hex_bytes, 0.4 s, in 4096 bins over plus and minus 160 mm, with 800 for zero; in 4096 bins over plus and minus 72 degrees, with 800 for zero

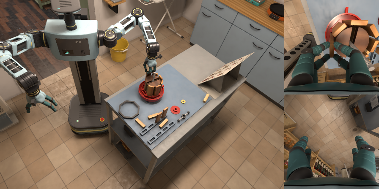R -447 943 584, 0 100 0, 99 0 12, 112, tips 19 -66 131, 19 66 131, -19 66 131, -19 -66 131. L 149 1075 1024, 0 100 0, 51 0 -86, 6, tips 19 11 131, 19 -11 131, -19 -11 130, -19 11 130. Base. Camera 1285, 7 80 60, 100 -9 0

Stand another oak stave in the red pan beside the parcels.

7FC8048018008008000008008008008008008008008008008008008008087FC82A8047FF81DFFF800800800800800800800800800800800800800800800
